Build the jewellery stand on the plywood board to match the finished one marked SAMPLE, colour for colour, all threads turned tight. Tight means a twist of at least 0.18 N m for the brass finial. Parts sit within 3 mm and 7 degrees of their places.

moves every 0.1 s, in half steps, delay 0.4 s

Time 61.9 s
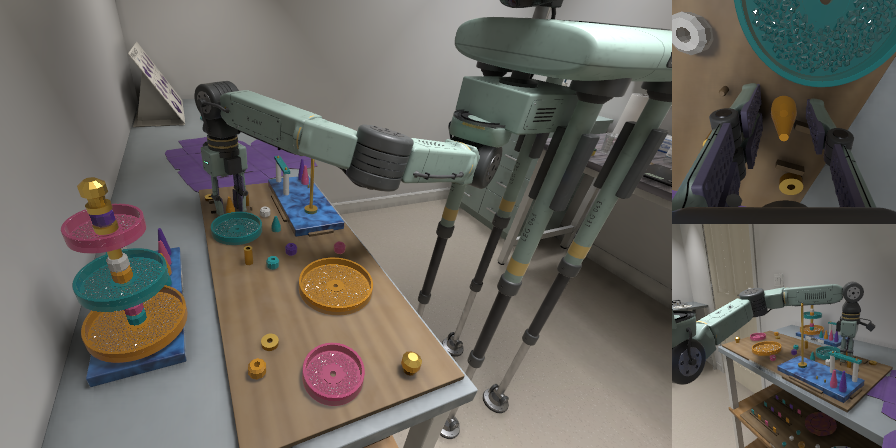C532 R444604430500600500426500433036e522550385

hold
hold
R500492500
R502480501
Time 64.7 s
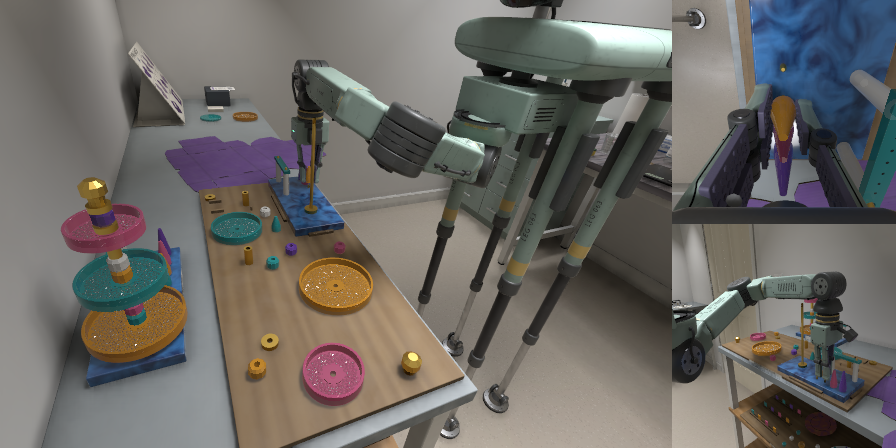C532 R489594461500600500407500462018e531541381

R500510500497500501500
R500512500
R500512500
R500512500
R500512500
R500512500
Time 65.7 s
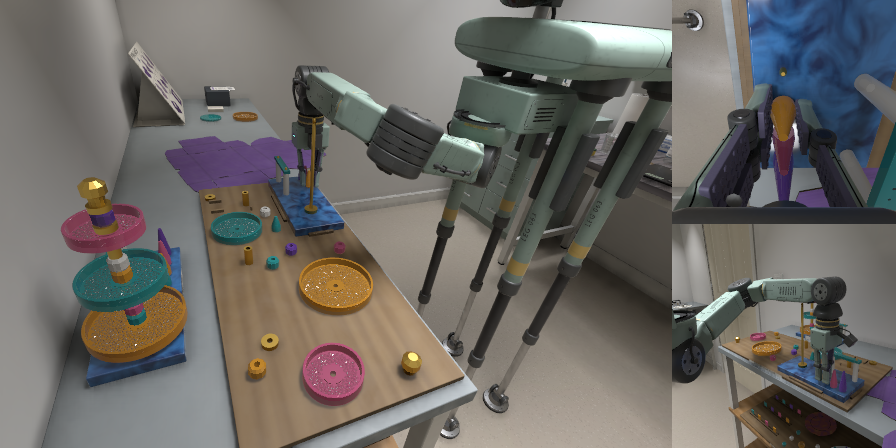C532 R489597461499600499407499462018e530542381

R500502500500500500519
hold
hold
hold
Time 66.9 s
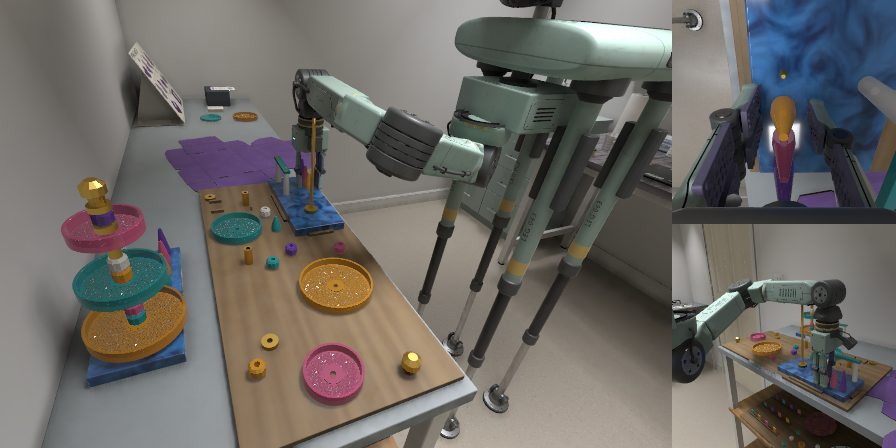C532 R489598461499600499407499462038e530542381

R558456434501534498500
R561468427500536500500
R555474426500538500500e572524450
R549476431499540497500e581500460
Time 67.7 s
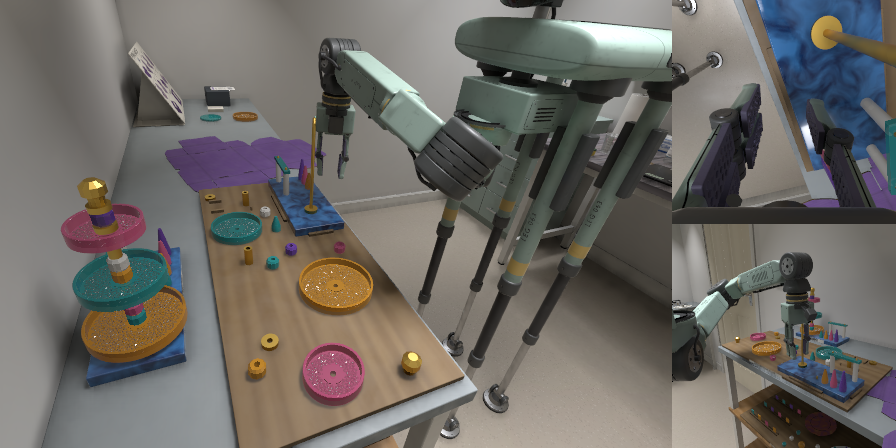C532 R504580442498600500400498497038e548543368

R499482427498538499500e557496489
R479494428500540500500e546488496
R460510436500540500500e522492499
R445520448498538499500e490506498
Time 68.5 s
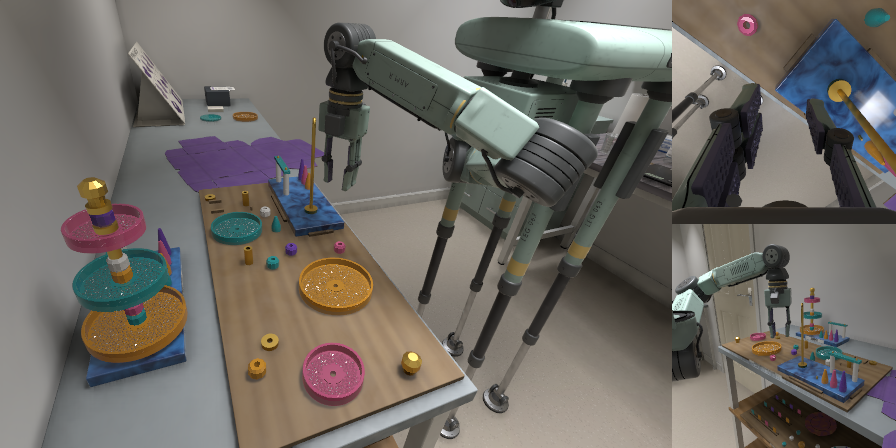C532 R506574414500600501414499551038e575539361

R407550504499536502500
R414544526499530502500
R433534537499522502500
R460526534499512502500
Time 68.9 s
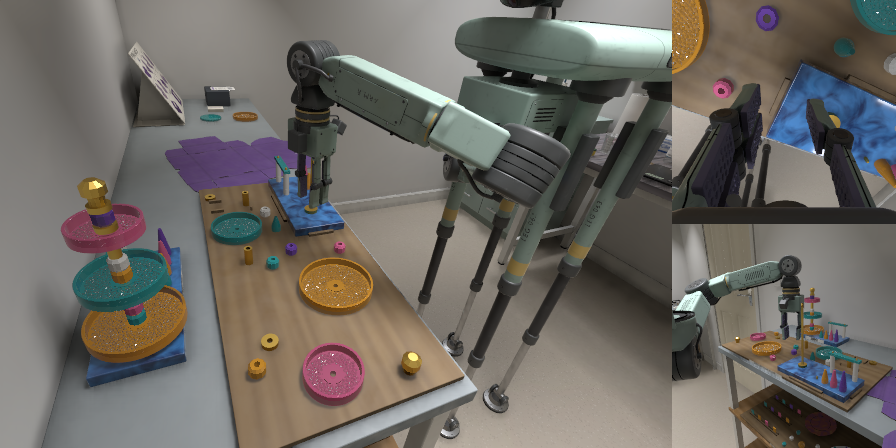C532 R491582408501600501431500572038e567541362

R481520523
hold
R499502504499500502500
hold
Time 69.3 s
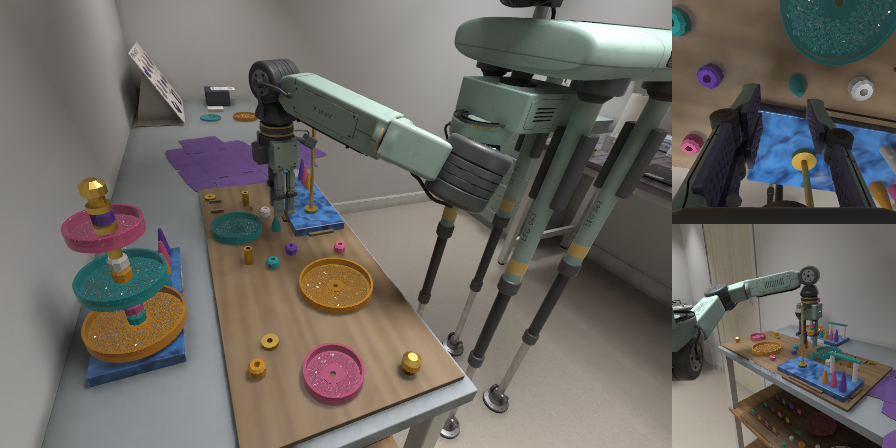C532 R475590412501600501446500584038e552547365

R499500502
hold
hold
hold
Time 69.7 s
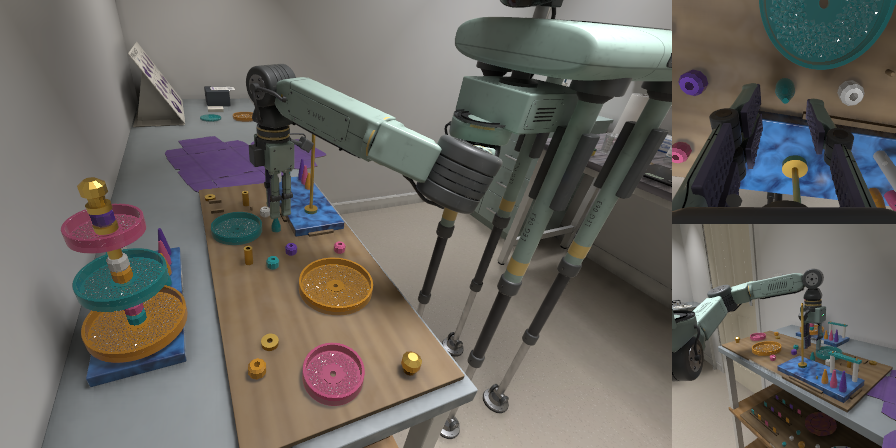C532 R474591414500600500447500585038e549548366

R500508500
R500520500
R500534500
R499542502
R499544502
R498538499
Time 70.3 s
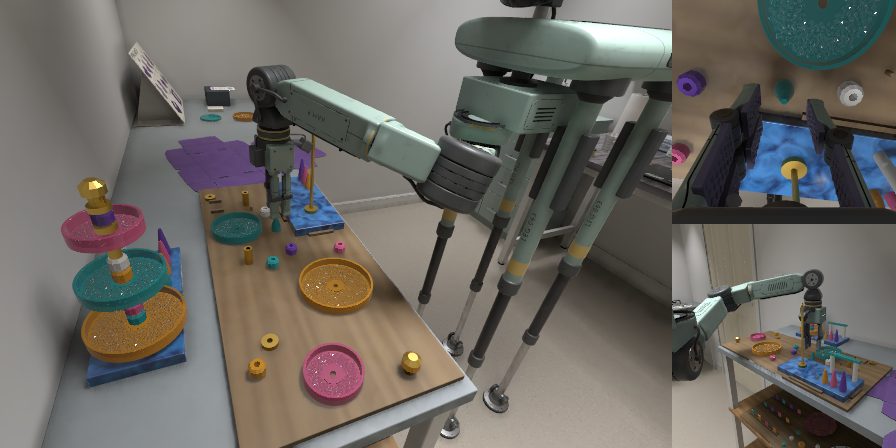C532 R474593414500600500447500585038e549548366

R499524497
R500516500
hold
hold
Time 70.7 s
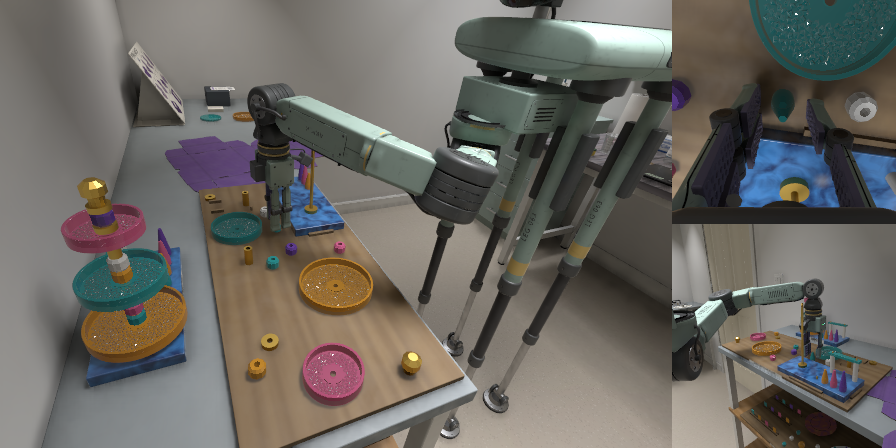C532 R474601414500600500447500585038e549552365

hold
hold
hold
R500500500500500500471
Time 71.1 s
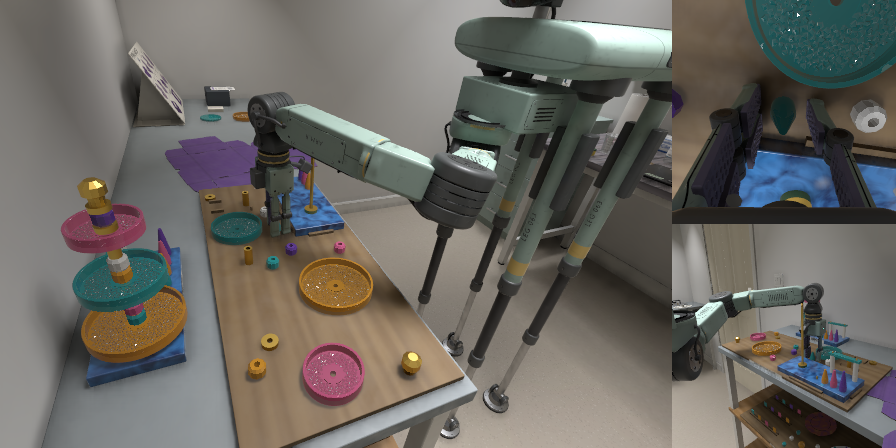C532 R474604414500600500447500585038e549553365

hold
hold
hold
hold
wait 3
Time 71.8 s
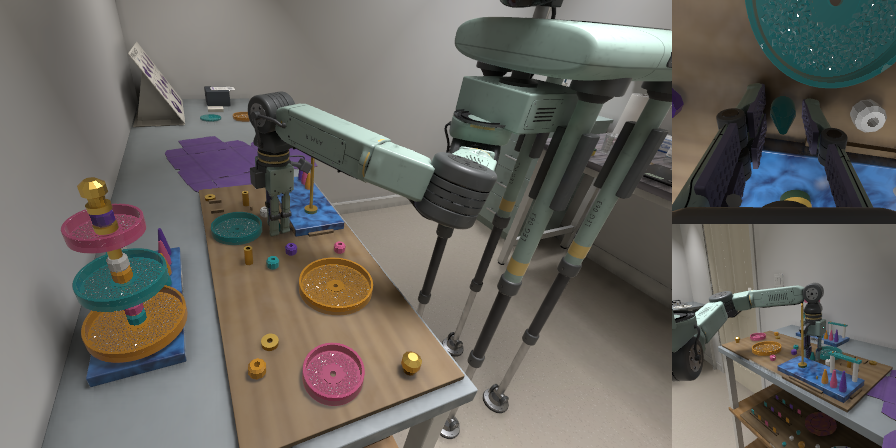C532 R474604414500600500447500585030e549553365

R500494500
R499484502
R491466512500496500500
R480446525500490500500
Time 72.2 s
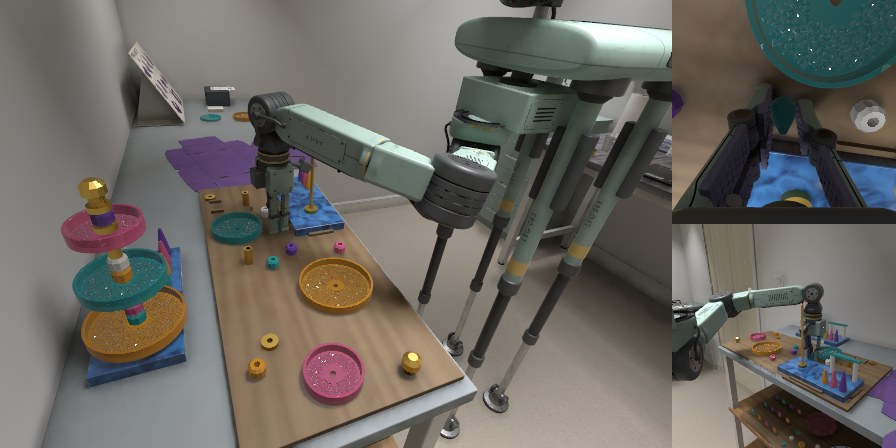C532 R474604414500600500447500585019e549553365

R475432540500482500500
R474422554500476500500
R483420564500470500500
R500422570500466500500
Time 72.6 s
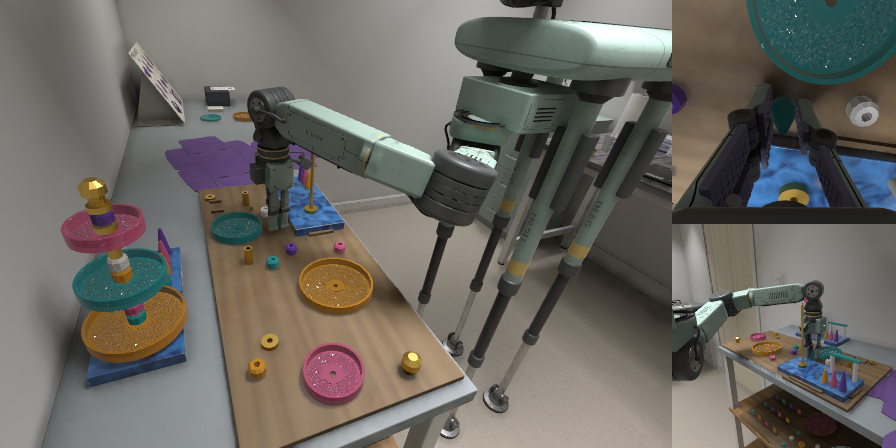C532 R473600415500600501446499584018e548552365

R522434572500464500500
R544446572500464500500
R558466573500464500500
R569494568500466500500
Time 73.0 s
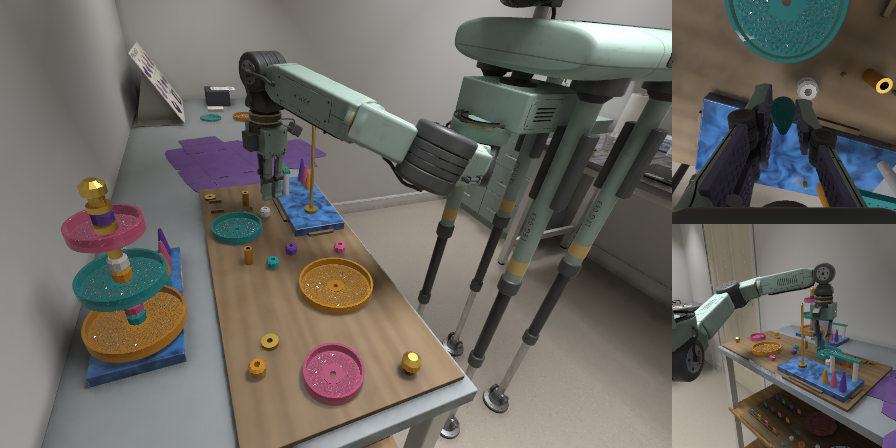C532 R468585425500600500433500575018e540542373

R571526562503466499500e502508494
R565552554503468499500e495524490
R552570543503474499500
R538578531501482498500
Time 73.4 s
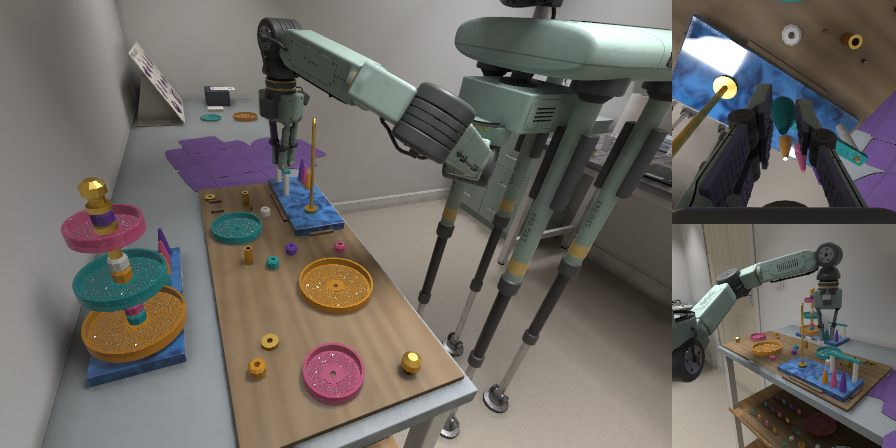C532 R476574440499600500417500555018e539532378

R523570519503490499500
R510550508
R502528501
R501512498500500500500
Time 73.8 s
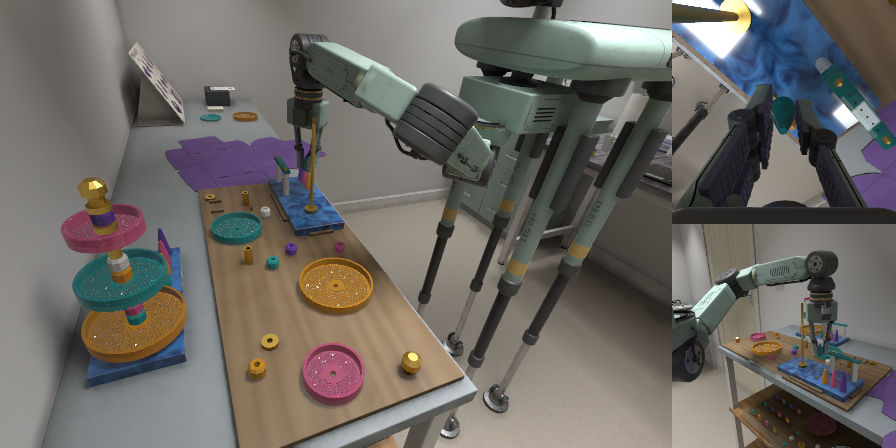C532 R489582451499600500407499535018e540534377

hold
hold
hold
hold
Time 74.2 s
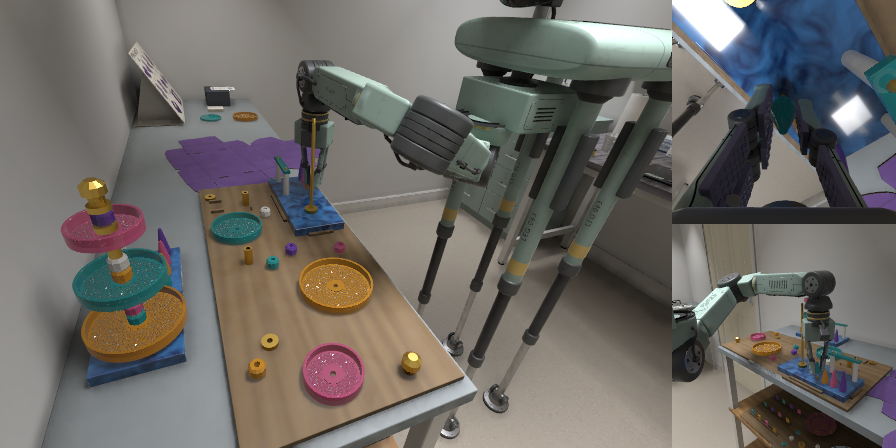C532 R492593454500600501405500531018e539537376

R499502502
R499506502
R499510502498500499500
R500512500
R500512500
R500512500
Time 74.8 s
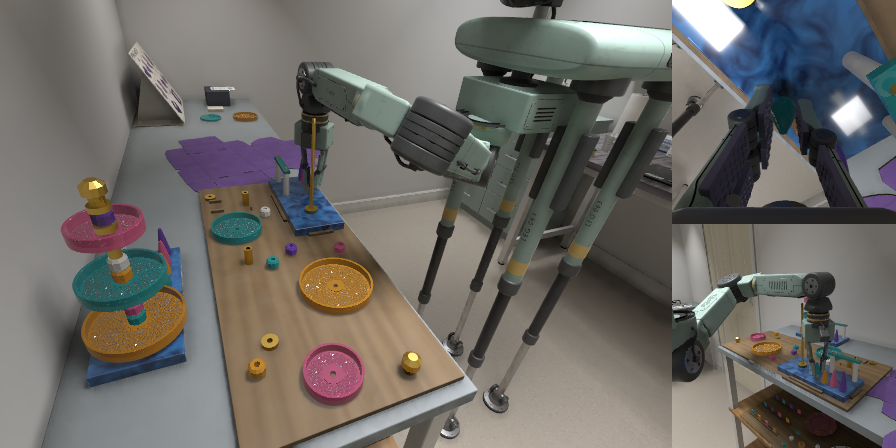C532 R492594454500600501405500531018e539537376

R500512500
R500512500
R500510500
R500506500
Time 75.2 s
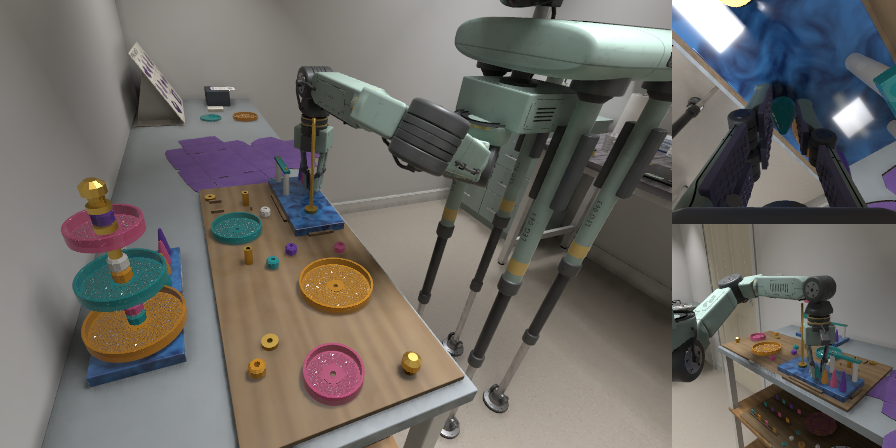C532 R492596454500600500405500531018e538538376

hold
hold
R500502500500500500514
hold
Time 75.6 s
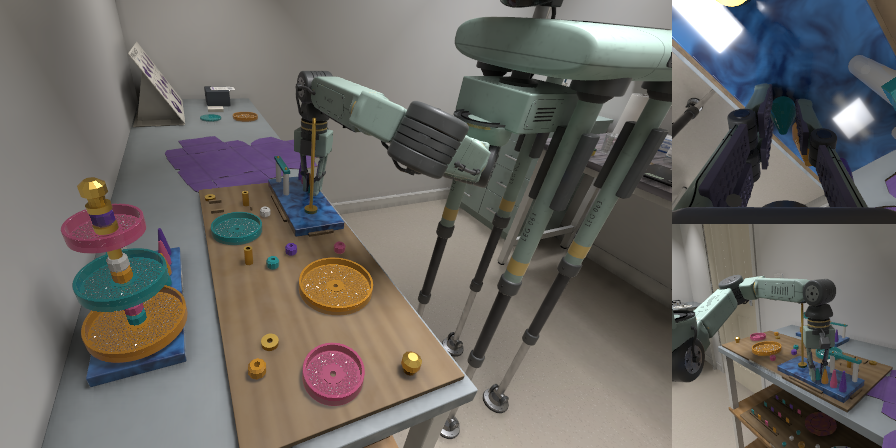C532 R492599454500600500405500531018e538539376

hold
hold
hold
hold
R500492500
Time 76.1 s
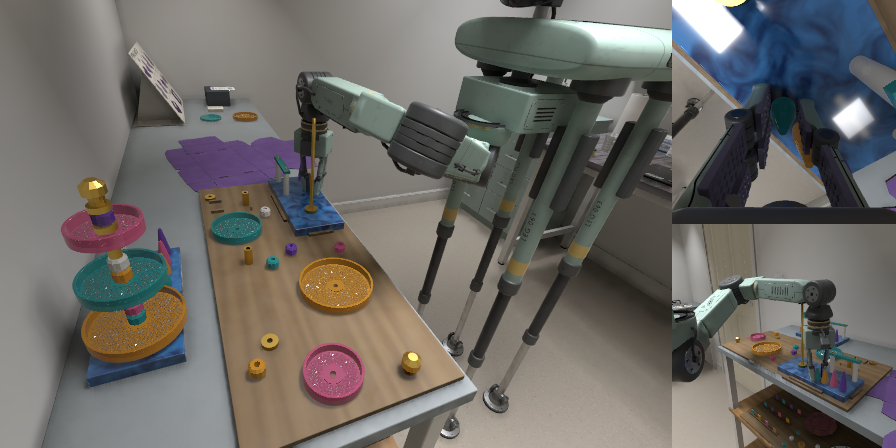C532 R492599454500600500405500531025e538539376

R502478501
R506456496
R512434492
R525430479
R543442465
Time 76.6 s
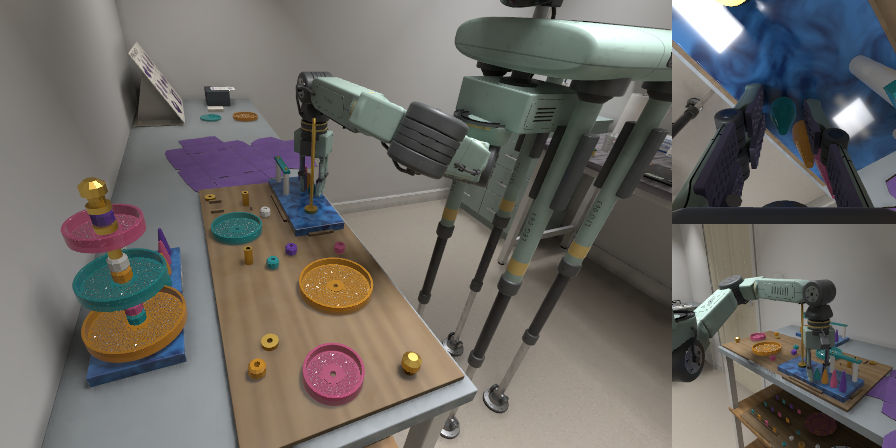C532 R492598454500600500405500531033e538539376

R560466447
R574486431
R578500420
R578502409
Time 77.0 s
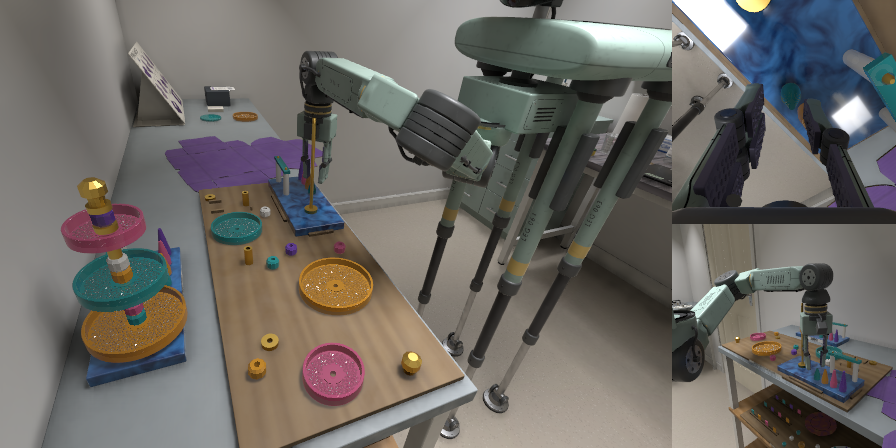C532 R494587452500600500405500531033e542534375

R568500402501504498500e617542456
R555498397501510498500e629526469
R542502392499514497500e631508484
R533504387499516497500e623504496
